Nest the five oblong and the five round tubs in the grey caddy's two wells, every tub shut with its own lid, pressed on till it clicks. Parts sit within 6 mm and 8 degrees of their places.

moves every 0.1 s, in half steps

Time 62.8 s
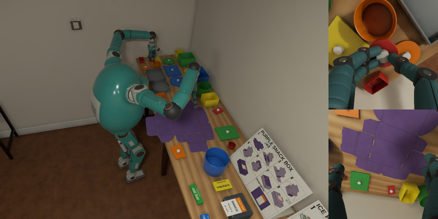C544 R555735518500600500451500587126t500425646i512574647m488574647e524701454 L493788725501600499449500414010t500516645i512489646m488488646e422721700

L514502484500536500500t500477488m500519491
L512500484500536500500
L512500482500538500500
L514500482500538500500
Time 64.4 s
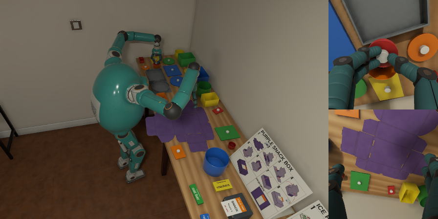C544 R555735518500600500451500587126t500425646i512574647m488574647e524701454 L504788709501600500401501513010t500515644i512489646m488488646e429723699

L506500494500518500500
L504500496500510500500
hold
hold
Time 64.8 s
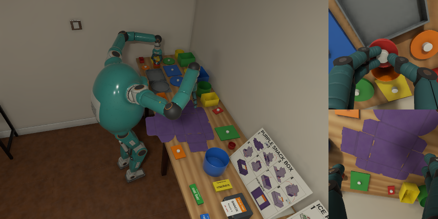C544 R555735518500600500451500587126t500425646i512574647m488574647e524701454 L505788708501600500402501522010t500515644i512489646m488488646e430723699

hold
B499499498
B498495493
B496490484
B494484476
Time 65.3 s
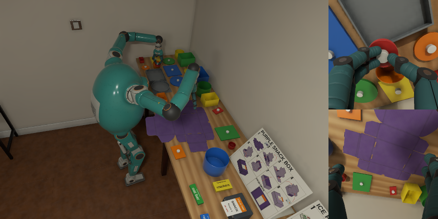C544 R554735513500600499453501588126t500425646i512574647m488574647e522701450 L508788705501600500403501524010t500515644i512489646m488488646e433723697

B492479469
B490475462
Lt500478489i500518491 B488472456
B487469452
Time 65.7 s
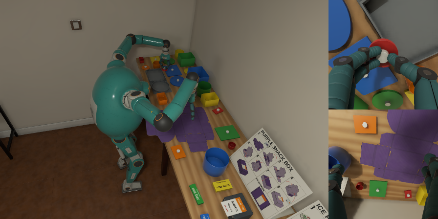C544 R549735490500600500463500593126t500425646i512574647m488574647e510701431 L525788685501600499406501535010t500515644i512489646m488488646e450724686

B486467449
B485466446
B484465445
B485465445
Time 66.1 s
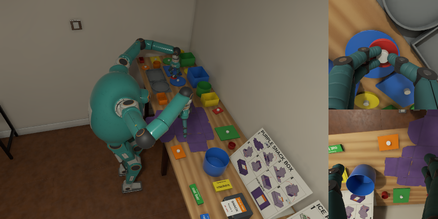C544 R539735461500600500477500597126t500425646i512574647m488574647e489701405 L543788658501600499412501548010t500515644i512489646m488488646e471724667

B486466447
B486468450
B487471455
B489474460
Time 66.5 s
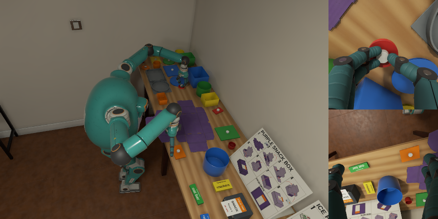C544 R521735428500600500494500600126t500425646i512574647m488574647e465701385 L559788621501600500422501562010t500515644i512489646m488488646e488724646

B491478466
B493483472
B495488480
B497492488
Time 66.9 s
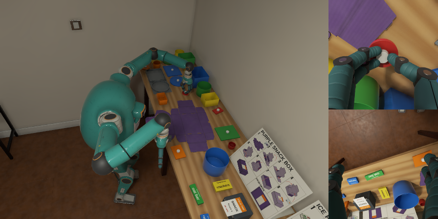C544 R509735413500600500503500600126t500425646i512574647m488574647e450701375 L565788602501600500428501569010t500515644i512489646m488488646e496723633

B500496495
L502500502498500500500 B504496491
L502502502 B510490480
B516483466
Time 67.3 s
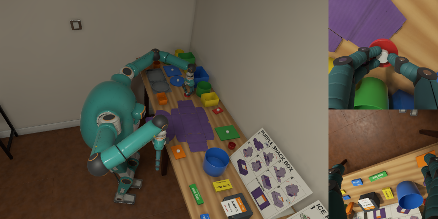C544 R507735409500600499507501600126t500425646i512574647m488574647e447701372 L569788596501600498430502572010t500515644i512489646m488488646e502724629

B521476454
B525471445
B528467438
Lm500520490 B529465433
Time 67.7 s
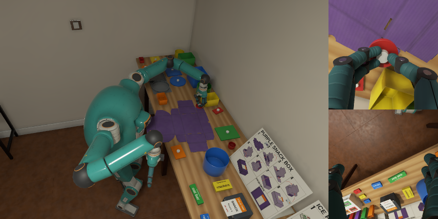C544 R500735385500600500523500597126t500425646i512574647m488574647e434701359 L592788560500600498443501582010t500515644i512489646m488488646e530724604

B530464431
B530464432
B529466435
B526469441
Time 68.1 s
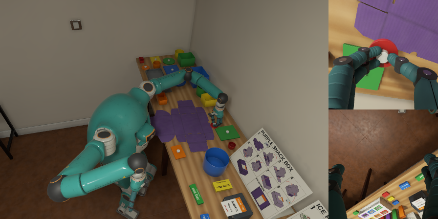C544 R485735358500600500543500590126t500425646i512574647m488574647e415701346 L611788509500600499461501592010t500515644i512489646m488488646e560724566

B522474449
B518479460
B513486471
B507492484
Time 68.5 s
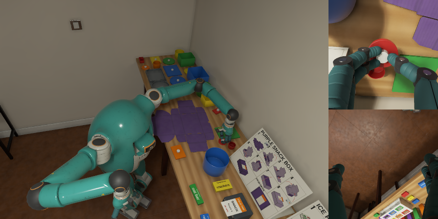C544 R473735344500600500553500585126t500425646i512574647m488574647e402701341 L617788479500600499472501596010t500515644i512489646m488488646e574724539

L500500504
hold
hold
hold
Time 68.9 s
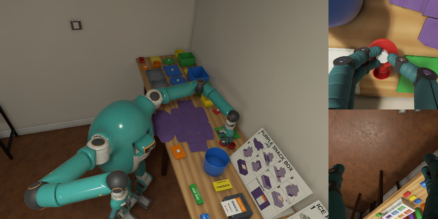C544 R471735343500600500555500584126t500425646i512574647m488574647e401701340 L617788475500600499474501597010t500515644i512489646m488488646e574723538

hold
hold
hold
hold
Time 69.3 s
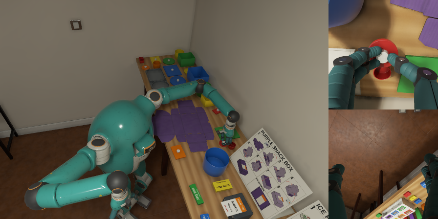C544 R471735342500600500555500584126t500425646i512574647m488574647e401701340 L617788475500600499474501597010t500515644i512489646m488488646e574724538

L522508508502500492500
L546518513504500482500
L562524517506500478500
L568526519506500480500
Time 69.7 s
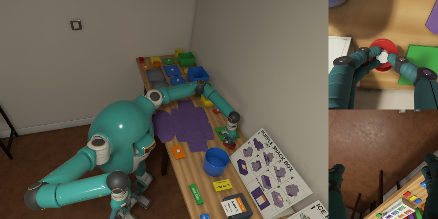C544 R471735342500600500555500584126t500425646i512574647m488574647e401701340 L626791478510599501474502597010t500515644i512489646m488488646e575725537

L554528517504500488500
L532526512
L514520504
L504512500
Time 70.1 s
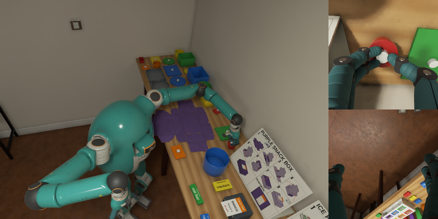C544 R471735342500600500555500584126t500425646i512574647m488574647e401701340 L634797480515599503474501597010t500515644i512489646m488488646e576728534

hold
hold
hold
L500500500
L500496500
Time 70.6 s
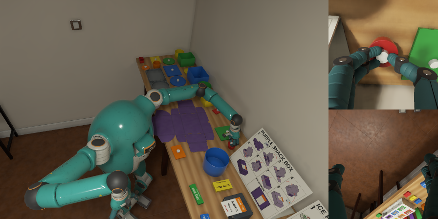C544 R471735342500600500555500584126t500425646i512574647m488574647e401701340 L634797480516599503474501597010t500515644i512489646m488488646e576728534

L502496500
L506498502
L508498502
L506500502
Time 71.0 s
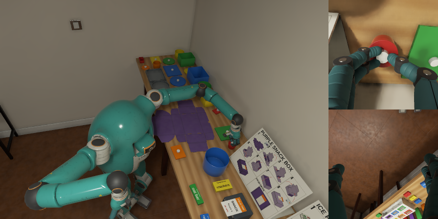C544 R471735342500600500555500584126t500425646i512574647m488574647e401701340 L636797481516599503474501597010t500515644i512489646m488488646e576728534

L506502502498500506500
L508504502496500514500
L508504502496500516500
L508504502496500516500
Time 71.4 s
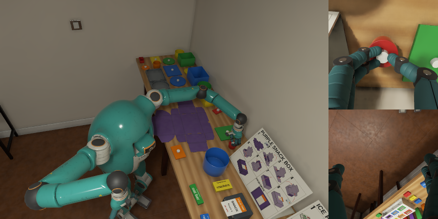C544 R471735342500600500555500584126t500425646i512574647m488574647e401701340 L637797481508600500474502597010t500515644i512489646m488488646e577730531

L506504502496500512500
L502506500498500508500
L500512500
L500516500500500502500
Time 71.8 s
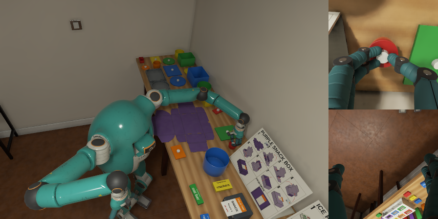C544 R471735342500600500555500584126t500425646i512574647m488574647e401701340 L637798481501600498474502596010t500516644i512490646m488488646e578731527

L500516500
hold
hold
L500506500
L500498502
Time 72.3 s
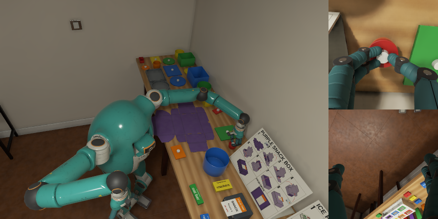C544 R471735342500600500555500584126t500425646i512574647m488574647e401701340 L637798481500600498474502596010t500516644i512490646m488488646e578732527

L500484500
L494468498
L474454494498502500500
L452452493498504500500e488464538
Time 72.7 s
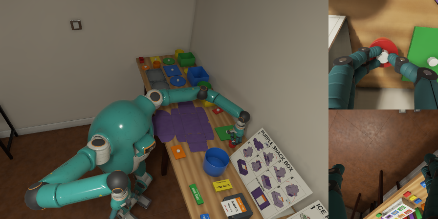C544 R471735342500600500555500584126t500425646i512574647m488574647e401701340 L635792480500600498475502597010t500516644i512490646m488488646e577729530

L430452489500504500500
L418456485500506500500
L430464487
L450476491500502502500
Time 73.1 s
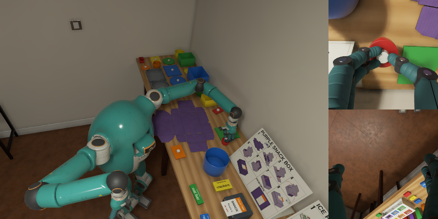C544 R471735342500600500555500584126t500425646i512574647m488574647e401701340 L621783478501600498478503598010t500516644i512490646m488488646e574721539

L474488494500502502500
L492496498
hold
hold
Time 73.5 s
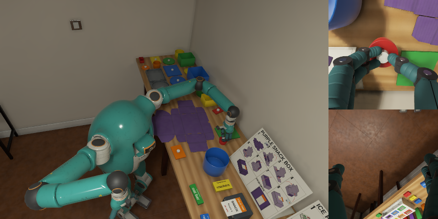C544 R471735342500600500555500584126t500425646i512574647m488574647e401701340 L616781477501600498479502598010t500516644i512490646m488488646e573721540

B497502504
B490508516
B481515533
L498500508498500500500 B471521548
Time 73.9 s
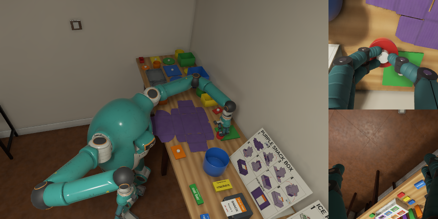C544 R478736349500600500549500587126t500425646i512574647m488574647e405701342 L612781494500600498472502596010t500516644i512490646m488488646e567721551

L498500508 B464526559
B460528564
B460528565
B463527561
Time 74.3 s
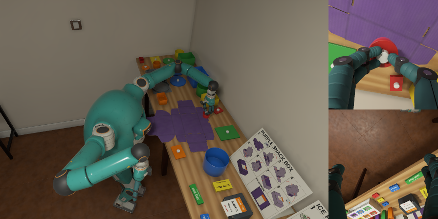C544 R490735375500600500531500595126t500425646i512574647m488574647e421701353 L594781543501600497454503589010t500516644i512490646m488488646e540721588

B469523552
B477517539
B486510523
B495504509
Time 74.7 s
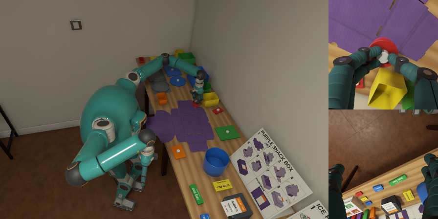C544 R494735390500600499521501598126t500425646i512574647m488574647e430701361 L581781567501600497445503584010t500516644i512490646m488488646e519721610

B500504507
B500510514
B498517524
B496524532
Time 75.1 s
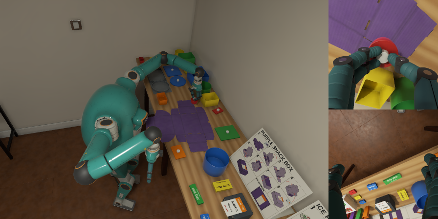C544 R500736394500600500517500599126t500425646i512574647m488574647e436701365 L579781575501600498442502582010t500516644i512490646m488488646e514721617

B494529539
B494532543
B494533546
B494533547
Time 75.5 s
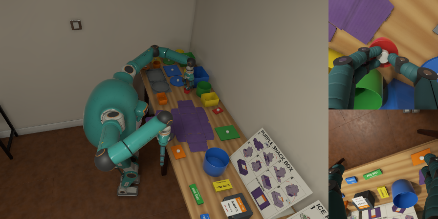C544 R514735420500600500502500600126t500425646i512574647m488574647e453701379 L566781611502600498431503572010t500516644i512490646m488488646e498721639

B494533546
B494531543
B495527538
B496523532
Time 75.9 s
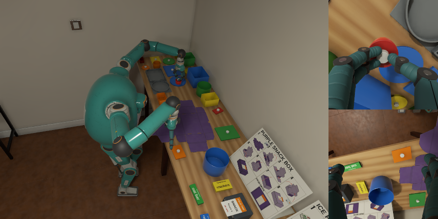C544 R523735444500600499490501599126t500425646i512574647m488574647e468701396 L550781639502600498422503563010t500516644i512490646m488488646e479721659

B497518525
B498512516
B499505508
B501503505
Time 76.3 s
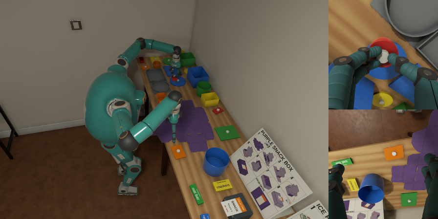C544 R525735452500600499485501599126t500425646i512574647m488574647e474701403 L544781648502600498419503559010t500516644i512490646m488488646e470721667

B505507511
B510514521
B513522530
B516528537
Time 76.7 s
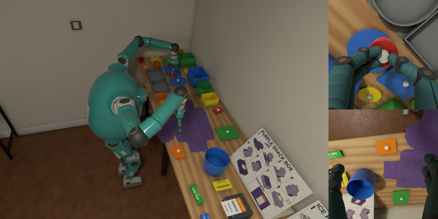C544 R534735465500600500478500598126t500425646i512574647m488574647e484701411 L539781663502600499415502553010t500516644i512490646m488488646e465721675

B518531543
B520533547
B521534548
B520534548
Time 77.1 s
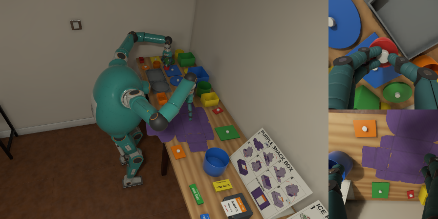C544 R547735492500600500466500594126t500425646i512574647m488574647e507701435 L527781689502600499409503542010t500516644i512490646m488488646e451721693

B519533546
B518530542
B515526536
B512520528
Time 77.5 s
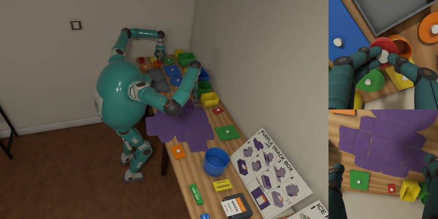C544 R558735525500600499453501588126t500425646i512574647m488574647e524701459 L510781716502600499404503529010t500516644i512490646m488488646e435721708

B508514520
B505507511
hold
hold
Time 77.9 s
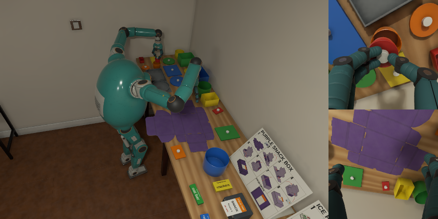C544 R560735531500600500451500587126t500425646i512574647m488574647e529701467 L507781721503600499404503526010t500516644i512490646m488488646e430721712

hold
hold
hold
hold
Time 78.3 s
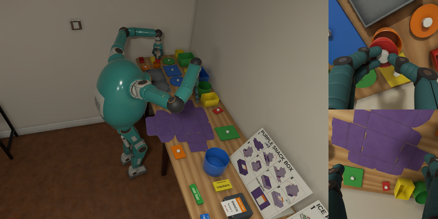C544 R559735530500600500451500587126t500425646i512574647m488574647e529701467 L507781721502600499404503527010t500516644i512490646m488488646e431721712

hold
hold
L494506504
L488514506
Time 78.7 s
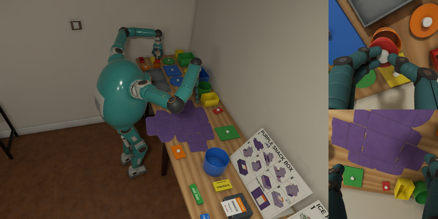C544 R560735530500600500451500587126t500425646i512574647m488574647e529701467 L506782721502600499404503526010t500516644i512490646m488488646e430721712

L490534504i500516493
L496554502
L500556500
L500546500
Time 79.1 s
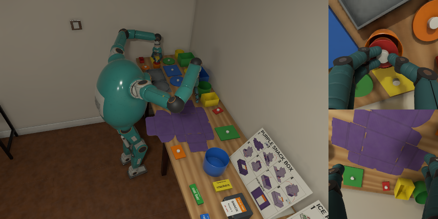C544 R560735530500600500451500587126t500425646i512574647m488574647e529701467 L505792721502600499404503526010t500516644i512489646m488488646e430724712

L498534500
L498524500502500500500
L500514500
L500510500
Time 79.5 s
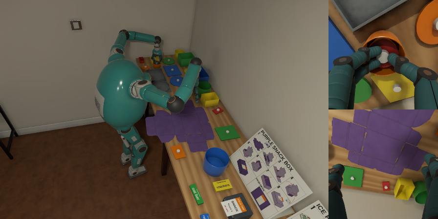C544 R559735530500600500451500587126t500425646i512574647m488574647e529701467 L505797722502600500404502526010t500516644i512489646m488488646e430727712

hold
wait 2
L500502500t500483493i500513495m500515494
L500500500t500494498i500505498m500505498
L500496500t500501500i500499500m500499500
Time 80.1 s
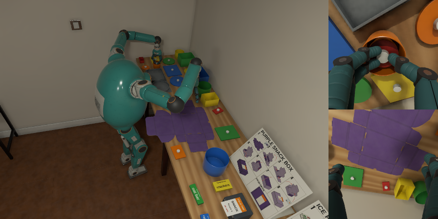C544 R560735530500600500451500587126t500425646i512574647m488574647e529701467 L505797722502600500404502526011t500516645i512489646m488488646e430727712

L500490500t500502500i500498500m500498500
L498474500t500503500i500497500m500497500
L494460498t500503500i500496500m500496500
L476464492500500502500t500513500i500483500m500485500
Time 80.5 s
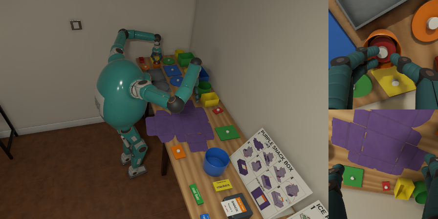C544 R560735530500600500451500587126t500425646i512574647m488574647e529701467 L504791721502600500404502527020t500521645i512485646m488483646e429725712

L454476485i500483500m500485500
L434488479
L420496477i500494500
L420500475498498500500
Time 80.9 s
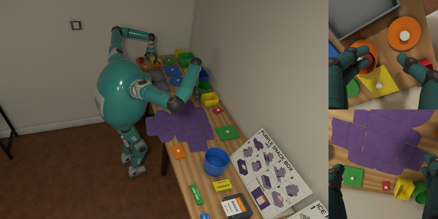C544 R559735530500600500451500587126t500425646i512574647m488574647e529701467 L489789717502600500404502526045t500531645i512470646m488470646e416719711

L428500477
L444500483
L462500486
L480500494
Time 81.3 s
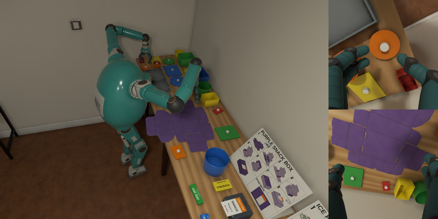C544 R559735530500600500451500587126t500425646i512574647m488574647e529701467 L478789713502600500403502526045t500532645i512469646m488470646e404714708

hold
L500500500500500502500
hold
hold
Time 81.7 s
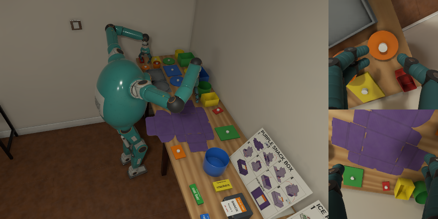C544 R560735530500600500451500587126t500425646i512574647m488574647e529701467 L477789713501600500403501526045t500532645i512469646m488469646e404713708

L500518504t500497500i500504500m500504500
L500540508t500496500i500505500
L500554510m500505500
L500558510t500496500i500505500m500504500
